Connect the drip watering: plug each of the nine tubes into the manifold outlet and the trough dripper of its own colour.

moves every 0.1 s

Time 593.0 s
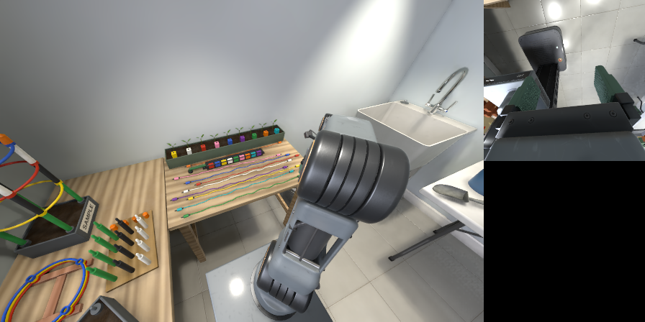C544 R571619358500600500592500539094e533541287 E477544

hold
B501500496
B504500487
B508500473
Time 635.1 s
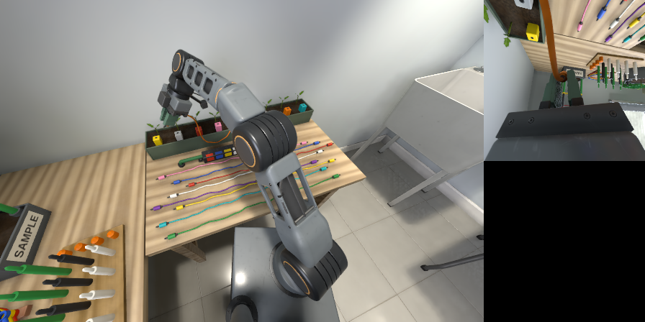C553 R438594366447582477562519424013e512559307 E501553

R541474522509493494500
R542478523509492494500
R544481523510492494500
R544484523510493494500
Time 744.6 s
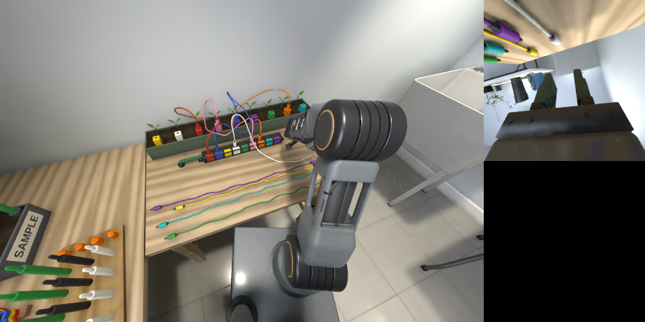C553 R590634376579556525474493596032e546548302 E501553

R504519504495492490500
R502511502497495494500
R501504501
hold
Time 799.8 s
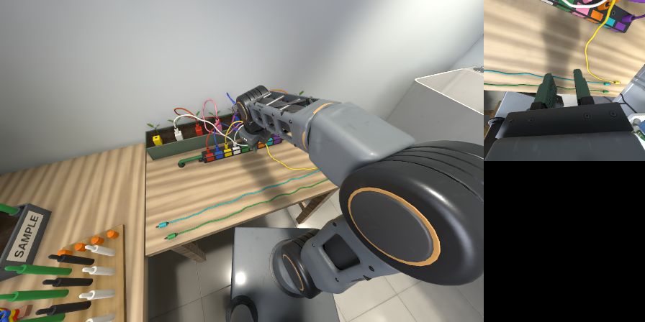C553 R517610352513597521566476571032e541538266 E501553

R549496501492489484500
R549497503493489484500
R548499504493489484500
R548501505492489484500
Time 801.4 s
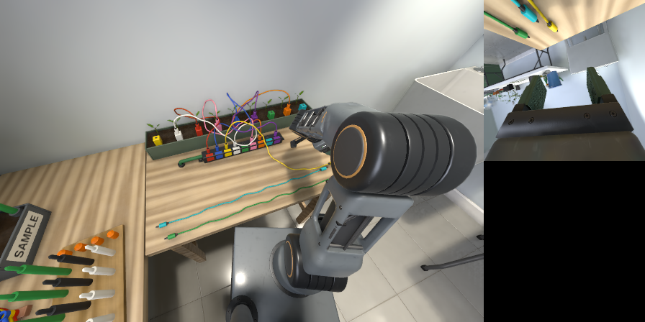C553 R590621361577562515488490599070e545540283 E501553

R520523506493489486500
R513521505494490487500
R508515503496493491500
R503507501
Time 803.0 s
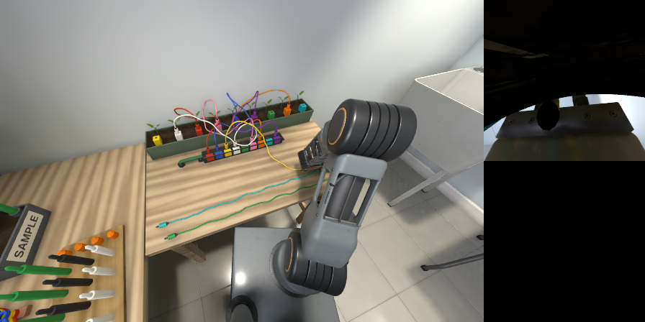C553 R605650362580550533462500592023e554550304 E501553

R500504500
hold
R500501500499500500477
hold
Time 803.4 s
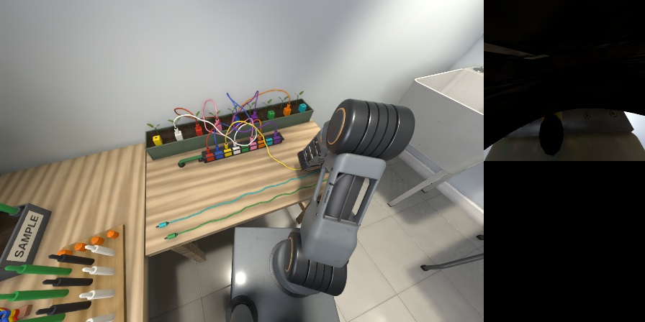C553 R605650362580550533461500592014e554551305 E501553

hold
hold
hold
hold
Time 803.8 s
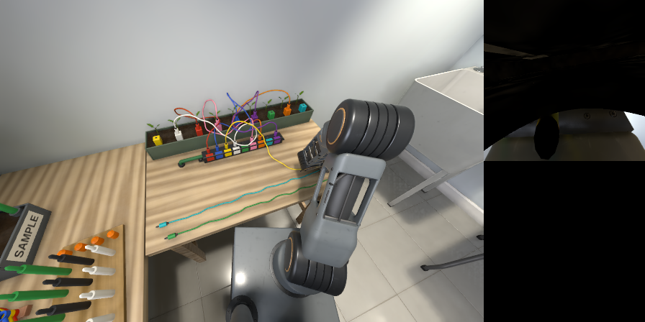C553 R605650362580550533461500592013e554551305 E501553

R497491500
R494480500
R489466501
R485460501500500501500
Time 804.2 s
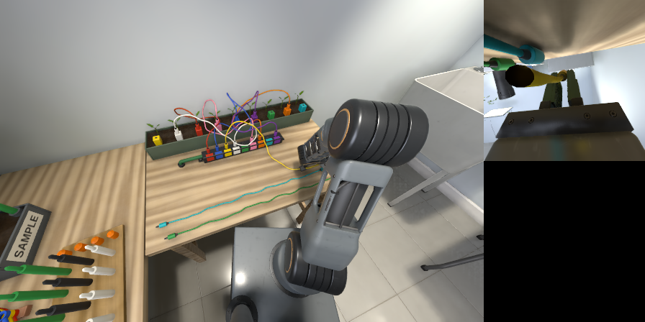C553 R601640362580550533461501592013e551547299 E501553

R480455502502503504500
R477453503503506508500
R474452504503507511500
R471453503503507511500
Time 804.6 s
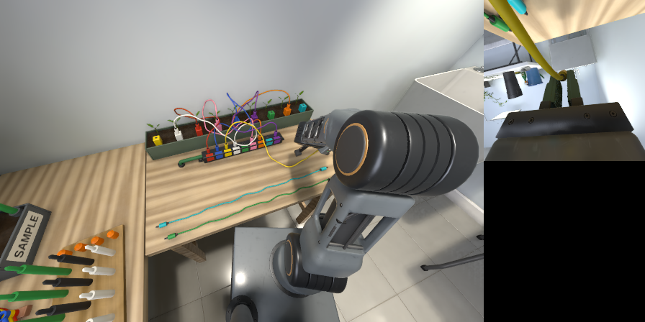C553 R591621363576558529469493595013e546541284 E501553

R469457503503507511500
R466458504503507511500
R463461505503507511500
R461464505503507511500
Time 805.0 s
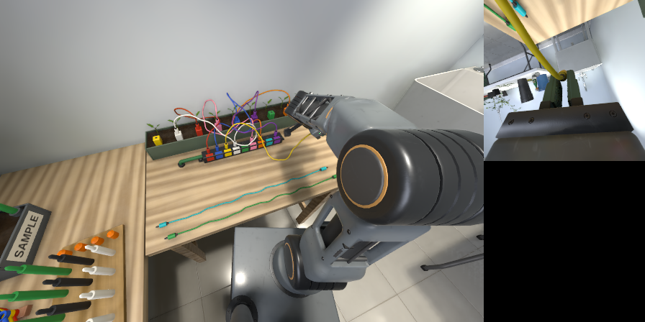C553 R577604365569568525480484597013e543538274 E501553

R459467504503507511500
R457469504503507511500
R455473505503507510500
R454476505503508510500
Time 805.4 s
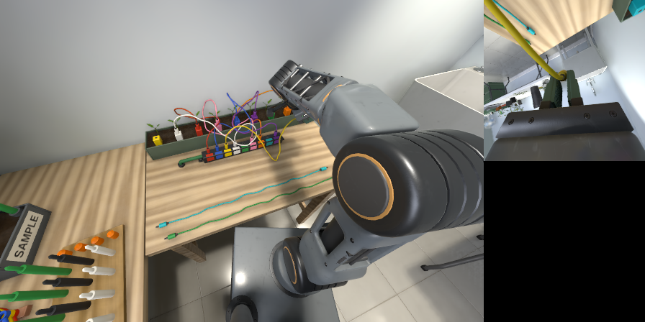C553 R558591367561576522492478597013e541538273 E501553

R453479504503508511500
R452481504503507511500
R451483505503507511500
R450486505502508510500
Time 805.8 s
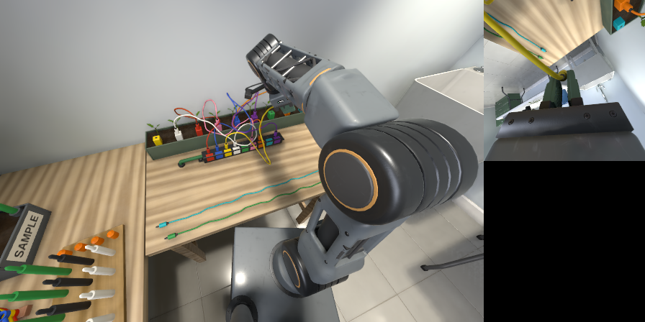C553 R538583368550584520506474596013e539539277 E501553

R450489505503508511500
R449491505503508511500
R449492504503508511500
R448494505503508510500
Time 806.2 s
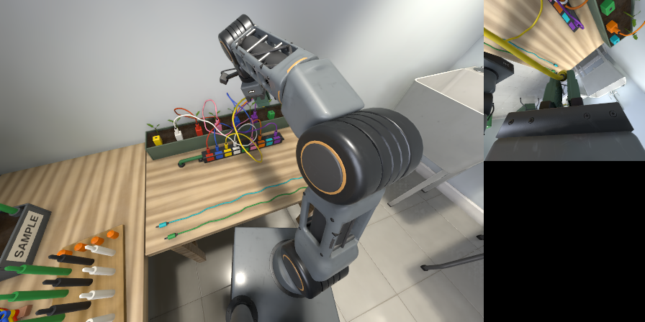C553 R517579370539590519520472594013e534541283 E501553

R449496505503507510500
R450497505503507511500
R449499504503507511500
R449500504503508511500
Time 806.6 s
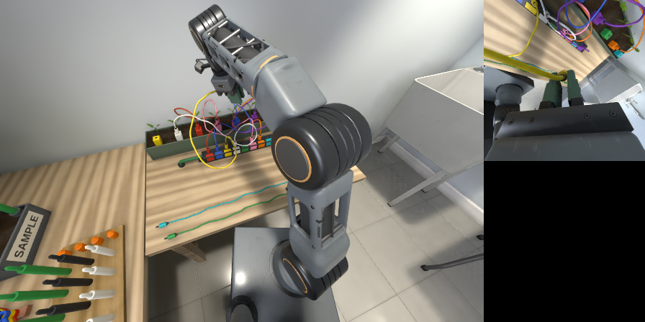C553 R496578372527594520534472590013e527544290 E501553

R449500504503508511500
R450500504504507511500
R449501504504507511500
R449502504503507511500
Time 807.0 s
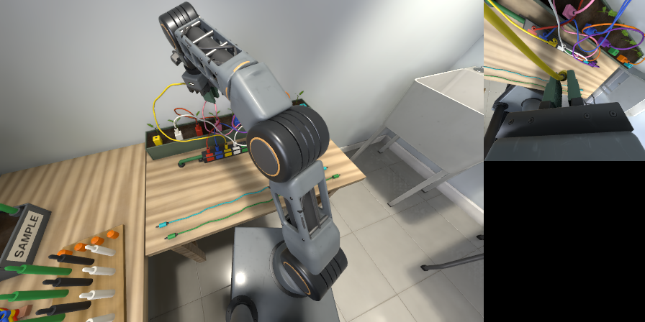C553 R477578373516596522545473585013e518550296 E501553

R449502504503507511500
R449502503503507511500
R449503503503507511500
R450504503503507510500
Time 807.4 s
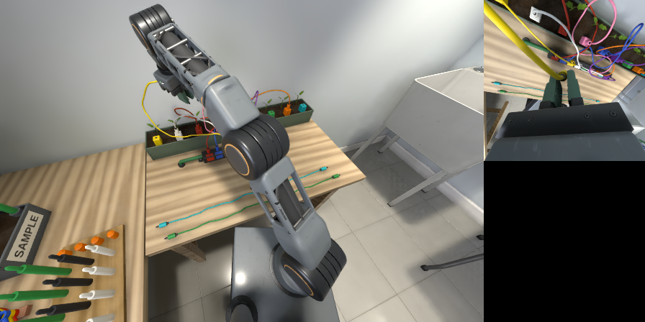C553 R453579375502597525559479578013e507559303 E501553

R453508499504507511500
R458511495504507511500
R461512493503507511500
R460515494503507511500
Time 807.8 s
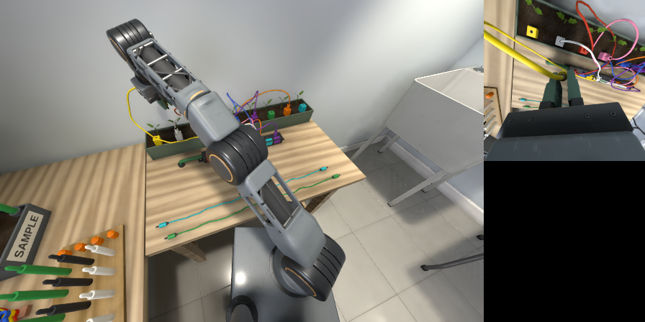C553 R435583373490595530570485570013e499566304 E501553

R460517494503507511500
R461517494504507511500
R462522498503506511500
R464528502503506511500
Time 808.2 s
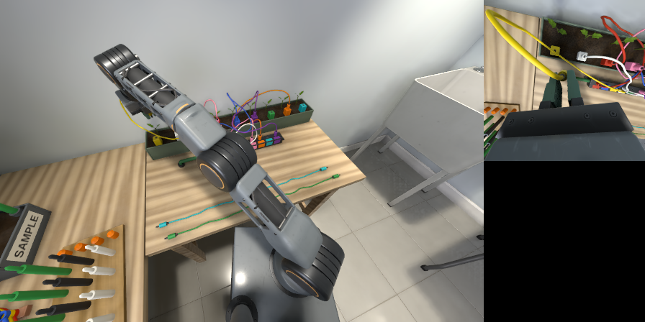C553 R419592371479591536578493562013e494570303 E501553

R471533506503507511500
R479536509503507510500
R490538506502504506500
R498538502
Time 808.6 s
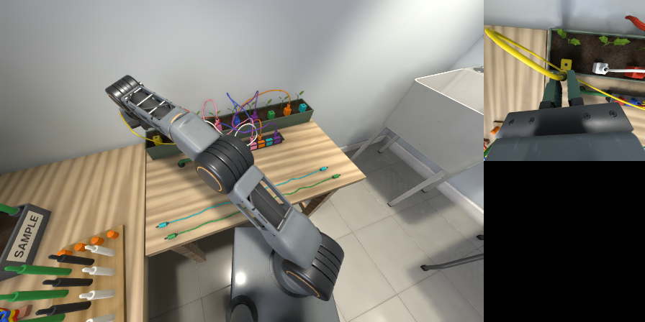C553 R411606373473587541583500556013e492571302 E501553

R502532499
R502526499
R501514499
R501505500
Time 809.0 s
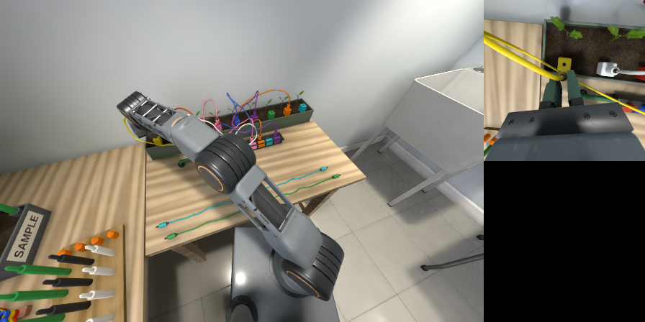C553 R412616373472587541583500556013e493570301 E501553

hold
hold
R497506505501500502500
R494512509
R494514508500500502500
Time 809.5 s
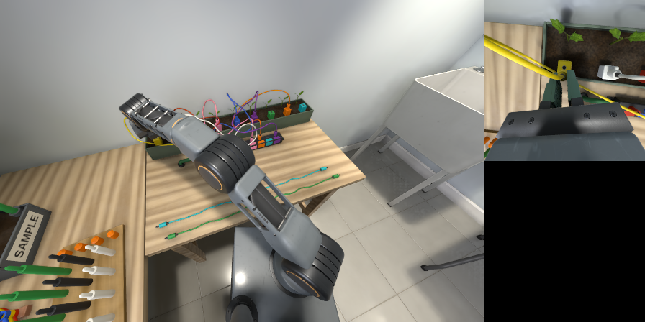C553 R411619375471586542583501556013e492571302 E501553

R497511504
R499506502
R499505502
R499505501
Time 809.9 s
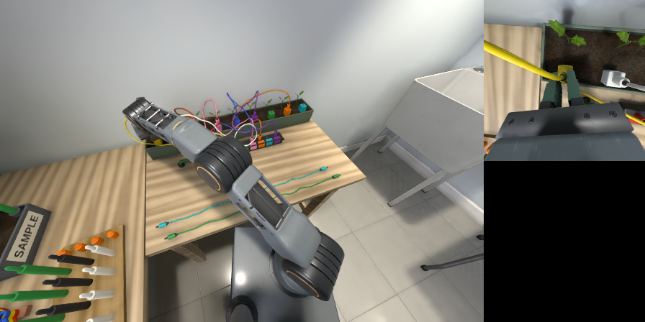C553 R410622376470586541583502556013e491574304 E501553

R501507500
hold
hold
hold
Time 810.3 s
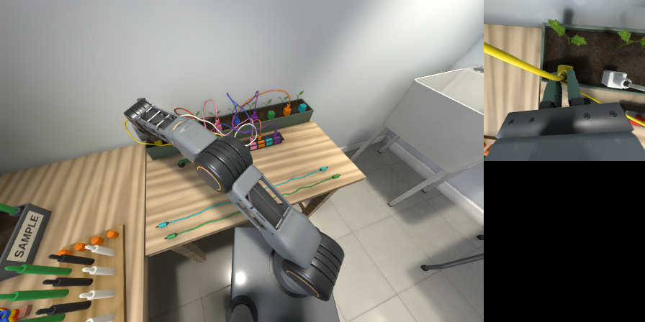C553 R410623376469585542583502556013e491573304 E501553

R501510500498500498500
R501515499497500497500
R501519499497500497500
R501523499496500497500
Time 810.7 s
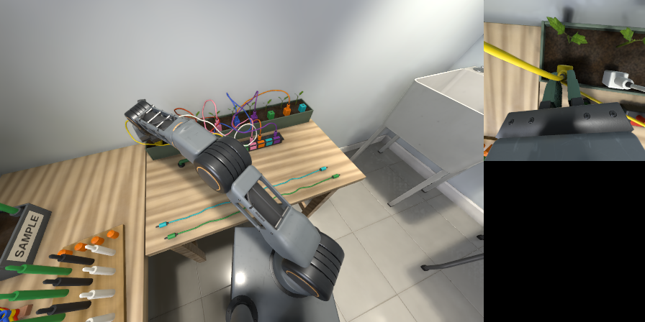C553 R409625377470586542582502557013e491574304 E501553

R501528499495500496500
R501530499494500495500
R501530499
R501530499494501495500
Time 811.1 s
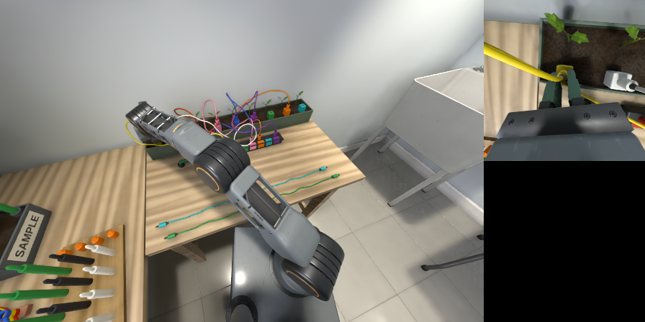C552 R409626377471587540582502557014e490576305 E501553

R502528499
R501527499
R501520499496500497500
R501512500498500499500
R501504500500500500500
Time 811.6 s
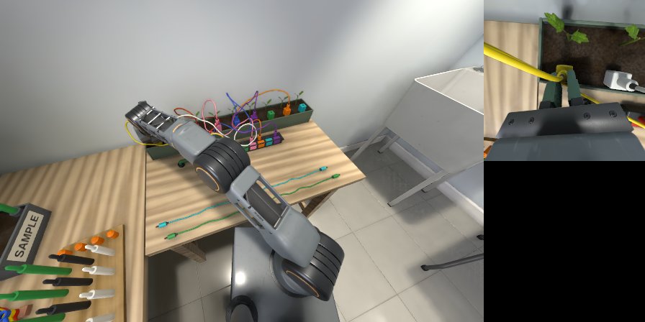C553 R409626377471587541583501556013e490575305 E501553

R501497500501500500500
R501496500
hold
hold
R501495500501500501519
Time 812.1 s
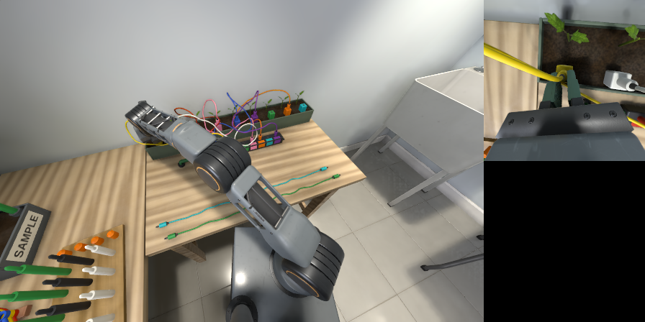C553 R410626376471587541583501556013e491574304 E501553

hold
hold
hold
hold
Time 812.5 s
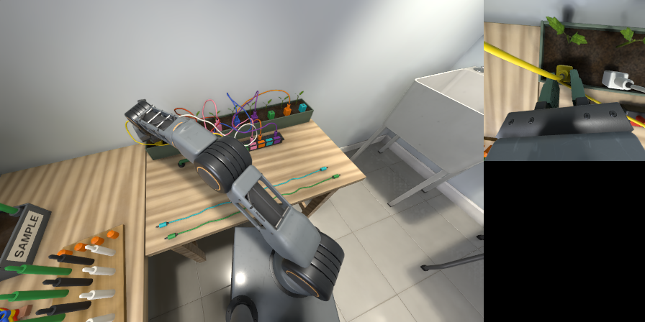C553 R410624376470586542583501557027e491574304 E501553

hold
hold
hold
R502497496
R506489491
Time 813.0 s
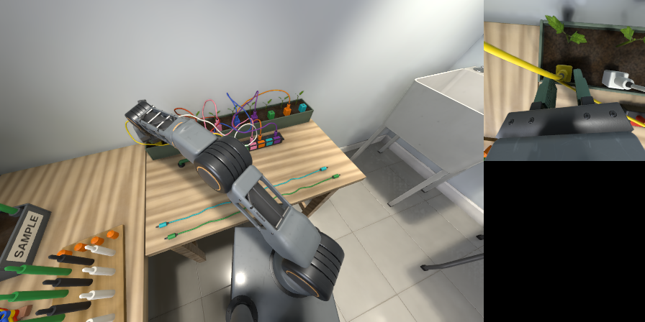C553 R410625376470586542583501556032e492573303 E501553

R512479484
R516473478
R520468472499499497500
R523466469497496492500
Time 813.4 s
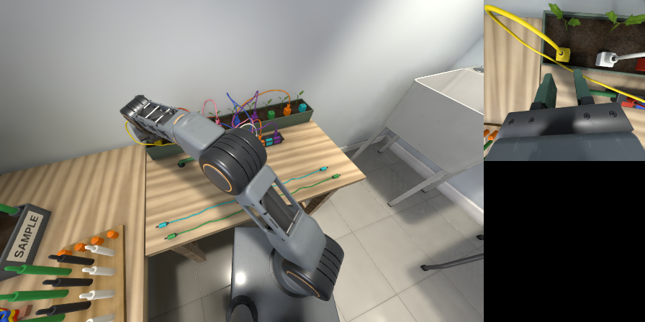C553 R416614367471586541582500557032e498561296 E501553

R530469470496493488500
R539476474495492487500
R547483480495492487500
R552490486496492487500
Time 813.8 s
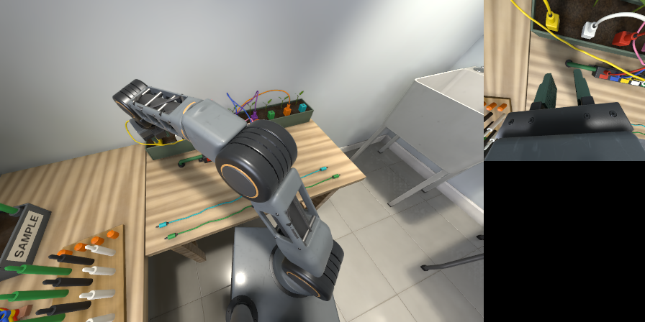C553 R431603356482592534575491565032e508551289 E501553

R555495490496492487500
R557497492495492487500
R556499494495492487500
R555500496496492486500
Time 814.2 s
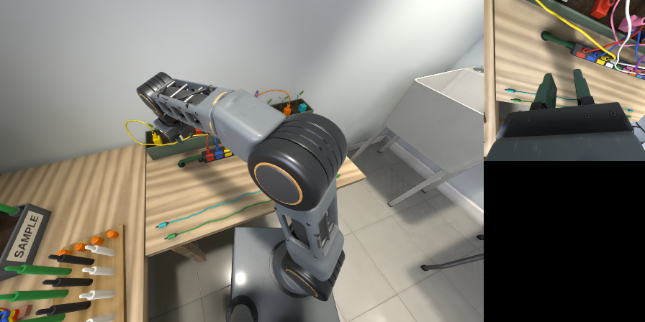C553 R454602352495596527565482574032e520544283 E501553

R556501496496492486500
R556501497495492487500
R556502498495492487500
R556502498496492486500
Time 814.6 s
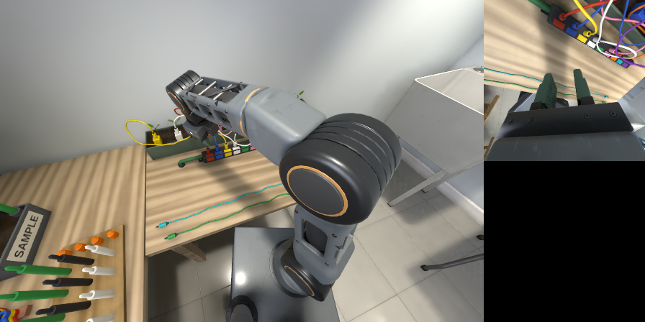C553 R477602351510597522551477582032e529541278 E501553

R555503499496493486500
R555503499496493487500
R555503500496492487500
R555503499496492487500
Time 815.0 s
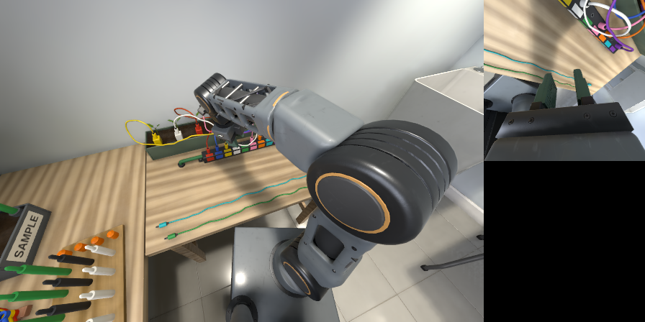C553 R499603350525595518537473589032e535539273 E501553

R555504500495492486500
R554504500495492486500
R555505500496492486500
R554506500496492487500
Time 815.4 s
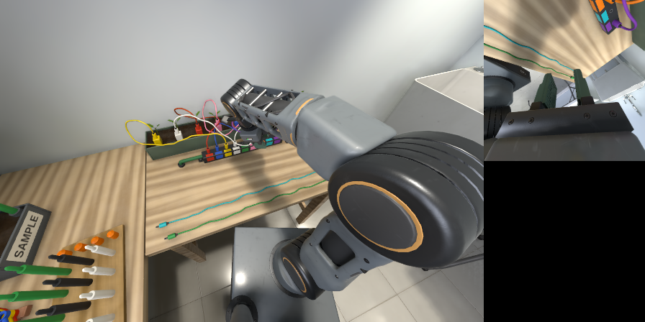C553 R522605349540590517522473594032e540538269 E501553

R554508500496492487500
R553509501496492487500
R553511501496492487500
R552512501496492487500
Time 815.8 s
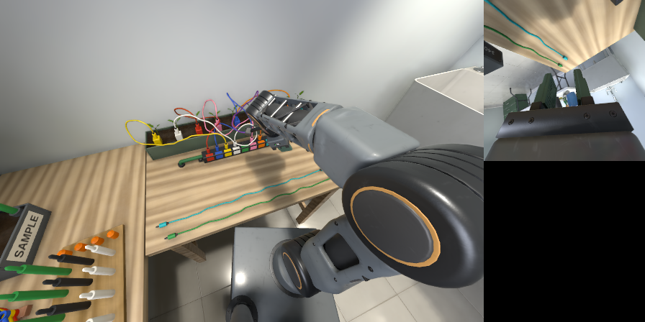C553 R544609349553583517506476597032e542538265 E501553

R552514501496492486500
R550517501496492486500
R549521502496492487500
R548524502496492487500
